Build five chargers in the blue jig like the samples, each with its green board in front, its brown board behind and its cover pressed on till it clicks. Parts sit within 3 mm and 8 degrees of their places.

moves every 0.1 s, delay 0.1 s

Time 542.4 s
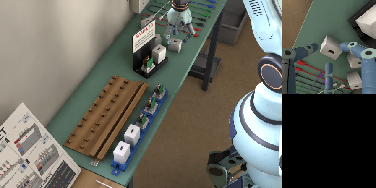C550 R533742526500600500407500538053t500466646i530517646m471517646e562614477

R500511500
R500510500t500504500i496498500m504498500
R500507500
R500504500t500504500i496498500
Rt500504500i496498500m503498500
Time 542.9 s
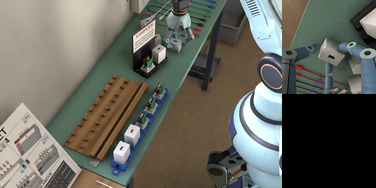C550 R533747526500600500408500538046t500470646i527516646m474516646e560617479

Rt500504500i496498500m503498500
R500500500t500504500i496497500m503498500
Rt500504500i496497500m503498500
R500501500t500504500i501500500m499501500
Rt500501500i497498499m503499499
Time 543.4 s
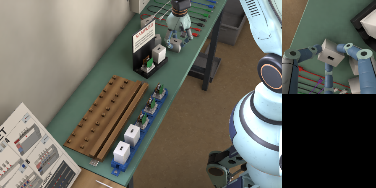C550 R533748526500600500408500538038t500475647i524514647m476514647e560617479

Rt500505498i490495496m509495497
Rt500509496i484492493m515492494
R499499500t500511496i484492493m515491494
R500496500t500510496m515492494
R500491500
R500483500500496500500t500508497i487494495m513494495
R500475500500491500500t500506498i490495496m510496496
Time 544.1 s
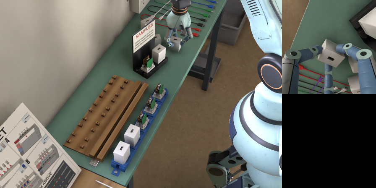C550 R533745526500600500407500537034t500477646i522512646m477512646e560616478

R499465497500487500500
R497458492500484500500
R493462480500482500500t500507497i489495496m512495496
R488472467499482500500t500508497i487494495m513494495
R485484458499482500500t500509496i485493494m515493494
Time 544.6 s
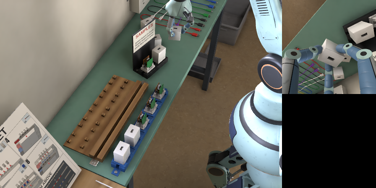C550 R531726520499600501401499510034t500477646i522512646m477513646e566607467

R483492453499482500500t500510496
R483497452499482500500
R482499452499481500500t500509496
R482500452499481500500
R482500451499481501500
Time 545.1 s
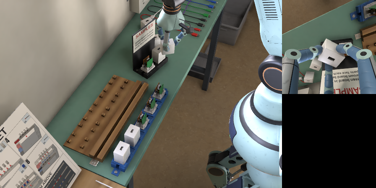C550 R522723494500600500403500476034t500477646i522513646m477513646e568601453

R483500451499482501500
R483500451499481500500
R482500451499481500500
R482500452499482500500
R482500451499481501500
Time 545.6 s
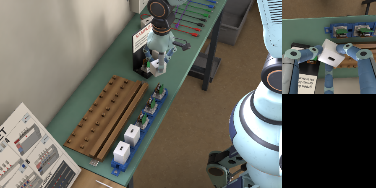C550 R512723466500600500419500441034t500477645i522513646m477513646e568599442

R482501451499481501500
R482501451499482501500
R482501452499482500500i484493493m516493493
R483503454499482500500
R484505456499483501500
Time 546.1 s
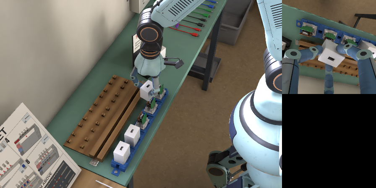C550 R503723442500600500441500419034t500477645i522513646m477513646e565599436

R487508466499486501500
R492511479499490500500
R496510490
R498506497
R500502500
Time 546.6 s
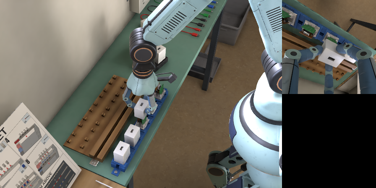C550 R499728429500600499457499409034t500477645i522513646m477513646e559602432

R500501501
hold
hold
R500500500499500501500t500511495i481492491m519492491
R501501500498499502500t500517492i474488486m526488486
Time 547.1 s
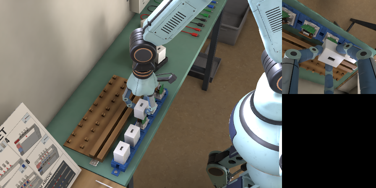C550 R498728429499600498457498410034t500477645i522513646m477513646e558602432

R502503500497499503500t500518492i473487485m527487485
R501504500497500502500t500511495i480491490m520491490
R500505500t500510496i480491491m520491491
R500505500
R500505500
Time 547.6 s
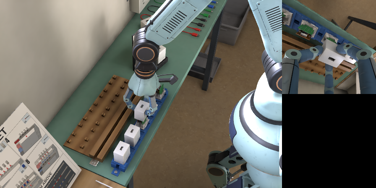C550 R499730429496600495458494409033t500478645i522513646m478513646e558603433

R500505500
R500506500
R500505500
R500505500
R500505500
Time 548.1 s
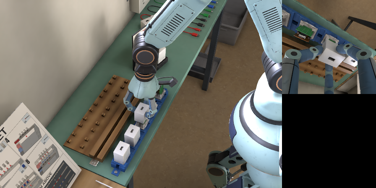C550 R499733429496600495458494409033t500478645i522513646m478513646e556604433

R500505500
R501505500
R501505500
R500506500
R500506500
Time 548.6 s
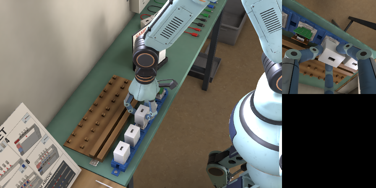C550 R499736429496600495458494409033t500478645i522513646m478513646e554605433

R500505500
R500505500
R500505500
R500505500i480492491m521492490
R500505500
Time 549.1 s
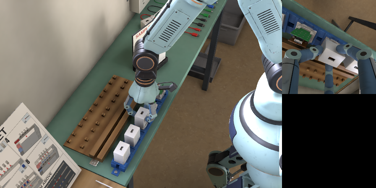C550 R499739429496600495458494409033t500478645i522513646m478513646e552606433

R500505500
R500505500
R500506500t500511495i478492490m522491489
R500508500t500513494i476490488m524489487
R500510500t500515494i473488486m527488486
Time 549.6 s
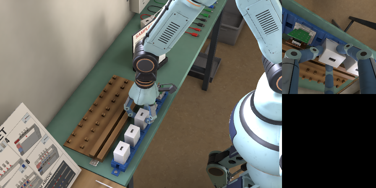C550 R499740429496600495458493409033t500479645i522513646m478514645e550607433

R500511500t500517492i474484485m525485486
R501512500
R499500500500500500500t500516493
R499500500
hold
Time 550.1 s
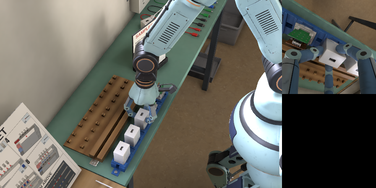C550 R499741429496600495458493409031t500479644i522512645m478512645e550607433

R500501499
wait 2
R500501500500500500500i476487487m524487488
R501500500t500508497i488494495m512494495
R501499499t500499500i500500501m500499500
Rt500497500i502501500m498501500
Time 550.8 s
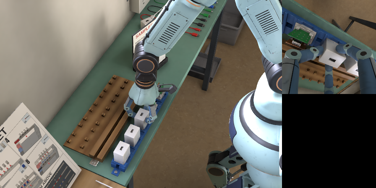C550 R499741429496600495458494409033t500479645i523512646m477513646e551607433

Rt500496500i503502500m497502500
Ri502501499
hold
Rt500498500
Rt500496501i501501500
R500497500t500495502i502502501m499501501
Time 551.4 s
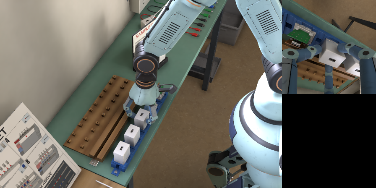C550 R499740429496600495458494409041t500474645i525514646m474515646e551607433

R500493500
R500489500
R500485500t500496500i503502500m497502500
R500476500t500496500
R500467500500499499500
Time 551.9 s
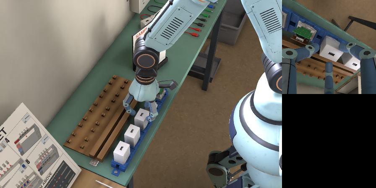C550 R499733429496600495458493409051t500467646i529516646m471517647e556603433

R500458500501498499500
R499452501
R500453507500499499500
R502457517500498499500
R503469531
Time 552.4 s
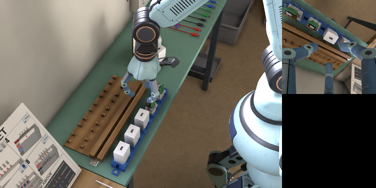C550 R499709432497600495461494408053t500466647i530517646m470517647e572597433

R504479544501499499500
R505489551501498499500
R506496553
R506500554501499499500
R506501554501498499500
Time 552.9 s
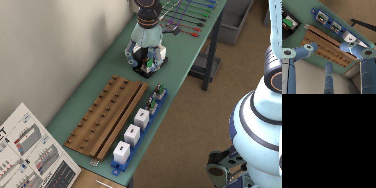C550 R502703456497600495463495407053t500466647i530517646m470517647e575596437

R506502553
R506501554502498500500
R507501555
R506501555502499499500
R506501554502499499500
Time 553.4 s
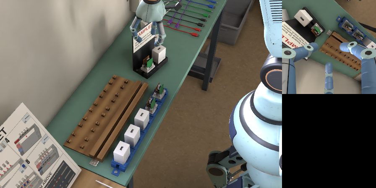C550 R505703487498600497466496406053t500466647i530517646m470517647e569599447

R506502554501498500500
R506502553501498500500
R506502553
R506504553502498499500
R506508552
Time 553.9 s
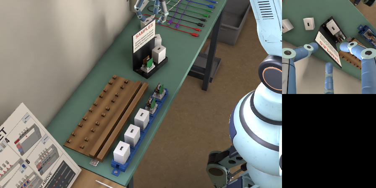C550 R509703516499600497469497405053t500466647i530517646m470517647e563606461

R505518545501499500500
R504529536501499500500
R502541521502498500500
R500548508502498500500
R500551501
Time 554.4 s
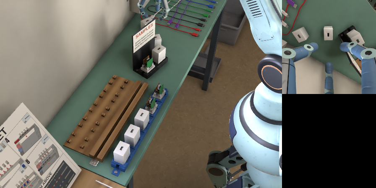C550 R510718532500600498472498404053t500466647i530517646m470517647e559614472

R500550499501499500500
R500541499501499500500
R500529499501499500500
R500517499
R500509500
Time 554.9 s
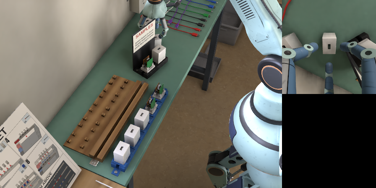C550 R510739532500600499474499404053t500466647i530517646m470517647e552622479

hold
hold
hold
R500504499
R499508499
R499510499
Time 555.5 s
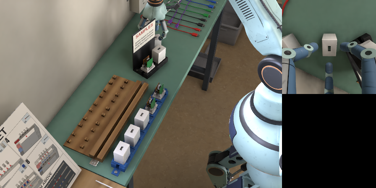C550 R510741532500600500474500404053t500466647i530517646m470517647e552624480

R500509500
R500509500
R500509500t500505500i496498500m504497500
R500507500
R500504500t500505500i496498500m504497500
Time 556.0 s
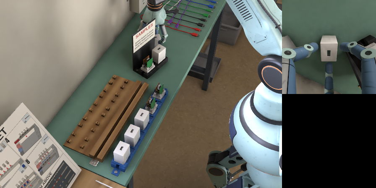C550 R510746532500600500474500404051t500467647i529517646m471517647e550626482

R500502500t500505500i496498500m505498500
Rt500505500i496498500m505498500
Rt500505500i496498500m505498500
Rt500499500i501500500m504497500
R500501500t500501500i499499500m501499500
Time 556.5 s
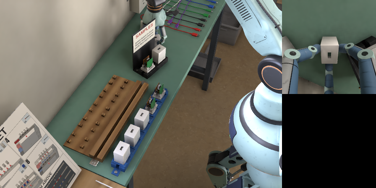C550 R510747532500600500474500404038t500474647i524515647m478513647e550627482

Rt500506498i493495498m506496498
Rt500511496i487492495m511494495
hold
R500499500i489493495
R500496500m509495496
R500491500
R500482500
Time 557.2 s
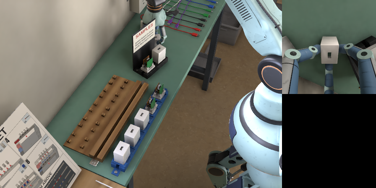C550 R510747532500600500474500404034t500475646i523514646m480512646e550627482

R500473500
R500460500
R500451500499501500500
R500446500i489492495m510494495
R500445500t500511496i488491494m512494494
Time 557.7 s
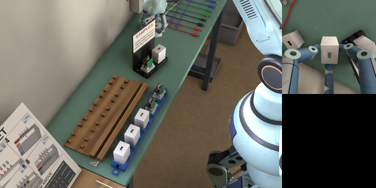C550 R510726532500600500473499404034t500475646i523514646m480512646e557616474

R500447499t500512496i486490494m513493494
R499447497t500513495i485490493
R499455488500503499500
R499468479500508499500
R498479473500513500500
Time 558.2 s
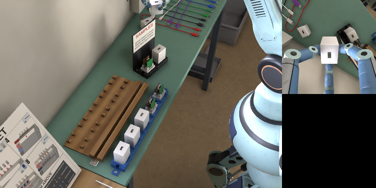C550 R510700528500600500469500405034t500475646i523514646m480512646e563607465

R499488470499517500500
R499493468499519500500
R498496469499519500500
R498498468500519500500
R498500468500519500500
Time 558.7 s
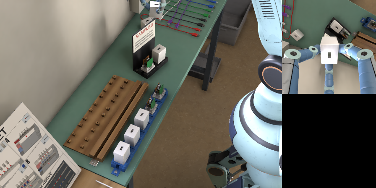C550 R509695514500600499443499417034t500475646i523514646m480512646e567603456

R499500468499518500500
R499500468499519500500
R498500468499519500500
R498500468499518500500
R498500468499518500500
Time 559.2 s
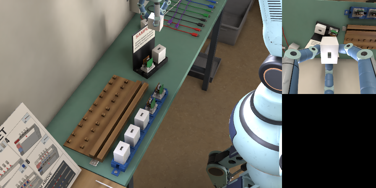C550 R509695496499600500418499443034t500475646i523514646m480512646e571598447

R499499468500519500500
R499499468500519500500i486489493
R499500468499519500500
R498500468499519500500
R498500468499519500500
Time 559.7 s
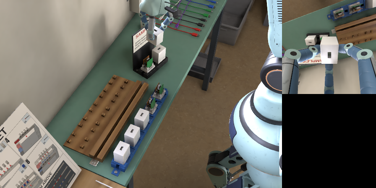C550 R508695479499600500403499474034t500475646i523513646m481512646e577596440

R498500468499519500500
R499500468499519500500
R499501468499519500500
R499503468499519500500
R499507469499518500500
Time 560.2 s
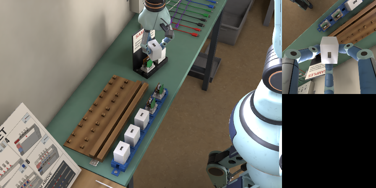C550 R507695460499600500401499514034t500475646i523513646m481512646e581594435

R498511471500518500500
R499517476499519500500
R499523481499519500500
R500528488499519500500
R500530494499519500500m511492495
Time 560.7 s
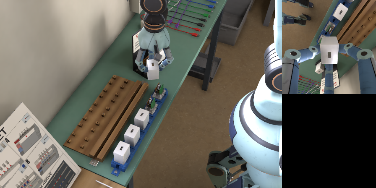C550 R507704446500600500412500547034t500475646i523513646m481512646e578595435

R500532498500519500500
R500532500500519501500
R500531500500518501500
R501529500500517500500
R500523500500513500500
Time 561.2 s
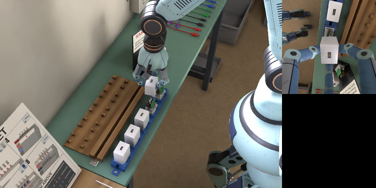C550 R507721446499600500433500575034t500475646i523513646m480511646e567599436

R500516500500509501500
R500510500500505501500
R501506500500502500500
R500503500
hold
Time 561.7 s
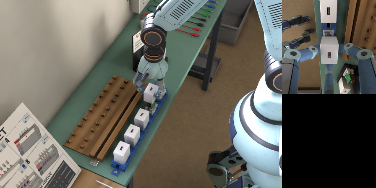C550 R507728446499600500443500582034t500475646i523513646m480511646e563600437

hold
hold
R501501500498500500500t501519492i479485488m519489490
R501502499495500501500t501522490i475482485m522486487
R500503499495499502500t501522489m522486487
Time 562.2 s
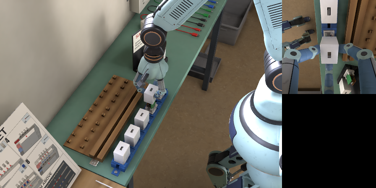C550 R507729445499600496443502582033t500476646i523513646m481511646e563600438

R500505500t501522489
R500506500499500500500t501522489
R500505500
R500505500
R500506500
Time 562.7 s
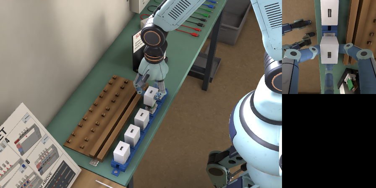C550 R507731445498600494443504582032t500476646i523513646m481511646e561601439

R500506500
R500505500
R500505500
R500506500t501522489i474482484
R501506499
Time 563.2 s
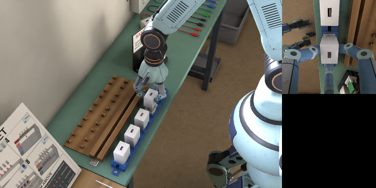C550 R507734445498600494443504582032t500476646i523513646m481511646e559602439

R501505499
R500505500
R500506500
R500506500
R500505500
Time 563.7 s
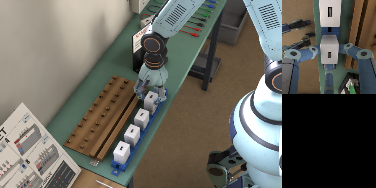C550 R507738445498600494443504582032t500476646i523513646m481511646e556604439

R500505500
R500506500
R500506500t501522489m521487488
R500506500
R500506500
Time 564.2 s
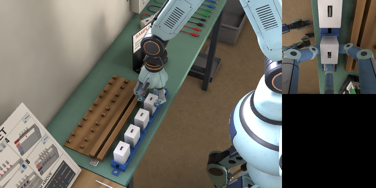C550 R507740445498600494443504582032t500476646i523513646m481511645e554605440

R500508500
R500510500
R500512500t500521490i474485486m523486486
R501512500
R499500500
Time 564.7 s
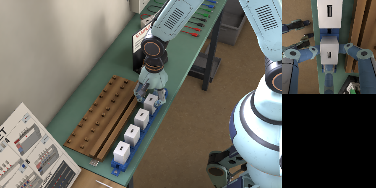C550 R507741445497600494443503582031t500476646i522513645m483510643e553606440

R499499499
hold
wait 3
R500500499t500514495i482489492m515491493
R501499499t500503499i496497499m504498499
Rt500499500i501501500m499501500
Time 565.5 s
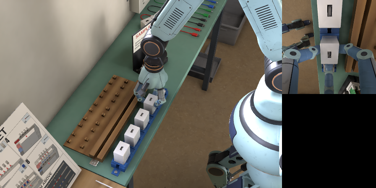C550 R507741445498600494443504582031t500476646i522514646m483510644e554605440

R500499500t500497500i503502500m497501500
Rt500496500i503501500m497501500
hold
Ri501500500m497502500
Rt500498500m496503501
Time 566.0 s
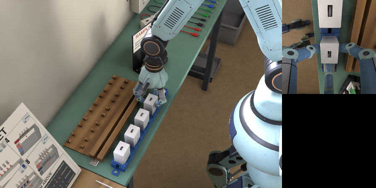C550 R507740445498600494443504582041t500471646i526516647m478512645e554605440

R500497500i501500500m495503501
R500494500m496502501
R500489500t500499500m497501501
R500485500500499500500t500496500i503502500m496502501
R500478500501495500500
